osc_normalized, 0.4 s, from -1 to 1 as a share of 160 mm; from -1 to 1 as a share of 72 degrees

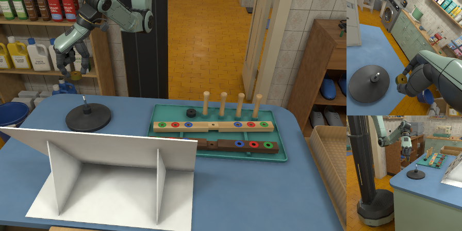R 454 -352 1010, -2 -1 -100, 16 -99 1, 19, tips 20 30 148, 20 82 150, 8 54 76, -13 52 68. Camera 1379 -249 1480, -76 21 -61, 27 96 0

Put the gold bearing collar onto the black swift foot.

[0.289, 0.060, -0.017, 0.001, -0.002, 0.225, 0.92, 0.000, 0.000, 0.000, 0.000, 0.000, 0.000, 0.000, 0.000, 0.000, 0.000, 0.000, 0.000]
